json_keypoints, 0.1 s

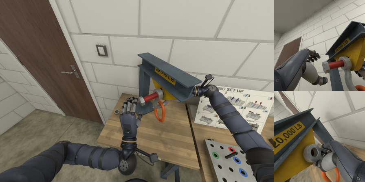R 539 -130 292, -50 83 -25, 86 52 -1, 17, tips 14 31 124, 20 63 125, 4 63 125, -13 64 121, -27 64 109. L 424 28 305, 97 -22 -9, -16 -32 -93, 72, tips 15 -3 124, 21 -90 125, 4 -90 125, -13 -91 122, -28 -91 108. Base. Camera 136 8 645, 76 7 -64, 10 -100 0
{"right": {"points": [599.6, -229.0, 322.0, 523.5, -139.2, 292.1, 555.5, -119.9, 291.8], "thumb": [14.3, 31.0, 123.6], "index": [20.1, 63.5, 124.6], "middle": [3.7, 63.4, 125.1], "ring": [-12.5, 64.0, 121.0], "little": [-27.2, 64.0, 109.5]}, "left": {"points": [307.6, 55.1, 316.8, 416.5, 13.6, 262.6, 431.5, 43.0, 348.4], "thumb": [15.1, -3.3, 124.3], "index": [21.3, -90.2, 125.4], "middle": [4.1, -90.4, 125.1], "ring": [-12.6, -91.2, 121.7], "little": [-27.7, -91.1, 108.3]}, "base": [0.0, 0.0, 0.000]}

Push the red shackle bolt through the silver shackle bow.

{"right": {"points": [598.8, -228.5, 322.9, 528.8, -134.9, 293.4, 548.2, -123.2, 293.3], "thumb": [14.8, 67.0, 105.7], "index": [20.4, 45.4, 117.8], "middle": [4.0, 52.7, 120.9], "ring": [-12.3, 60.8, 120.0], "little": [-27.2, 60.4, 109.0]}, "left": {"points": [318.1, 54.1, 324.6, 423.8, 11.4, 268.6, 442.8, 40.3, 344.2], "thumb": [15.1, -8.3, 124.3], "index": [21.3, -85.2, 125.4], "middle": [4.1, -85.4, 125.1], "ring": [-12.7, -87.0, 121.7], "little": [-27.7, -83.1, 109.3]}}
